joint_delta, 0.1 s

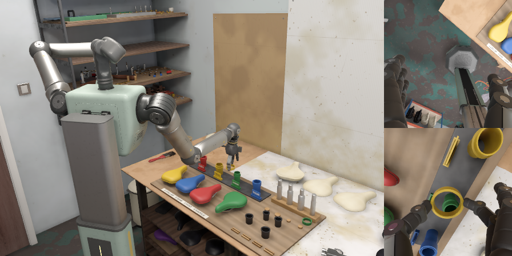R joints 26 7 25 72 0 -99 -23, 580 -429 129, 2 8 -100, 100 -5 2, 48, tips 0 -35 145, 23 78 145, 0 31 146, -23 86 142. L joints 149 44 -128 116 -79 38 -118, 451 263 537, 0 0 -100, 0 -100 0, 126, tips 0 76 145, 23 -74 147, 0 -74 147, -23 -74 147. Torso joints 870. Base. Camera -1139 -769 1059, 88 29 -36, 29 -95 -5

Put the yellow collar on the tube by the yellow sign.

R533487449457535528563485t500514497i500500500m500479494r500501500 B500500500
